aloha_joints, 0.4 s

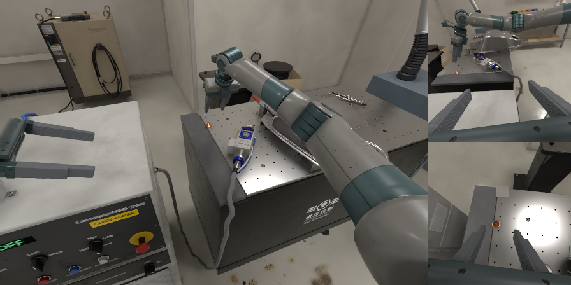R joints 75 29 -56 61 -123 80 25, 880 -305 121, 44 4 -90, -2 -100 -6, 62. L joints 47 33 -15 112 -80 90 -25, 567 117 259, 5 -88 -47, -100 -8 4, 128. Torso joints 643. Camera 137 -30 579, 72 -27 -64, -35 -94 0
[0.815, 0.569, -0.254, 1.949, -1.391, 1.562, -0.429, 1.00, 1.317, 0.507, -0.984, 1.057, -2.152, 1.404, 0.445, 0.48, 0.643]

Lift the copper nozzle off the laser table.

[0.814, 0.569, -0.252, 1.951, -1.390, 1.562, -0.428, 1.00, 1.359, 0.393, -1.033, 0.880, -2.192, 1.422, 0.438, 0.46, 0.643]
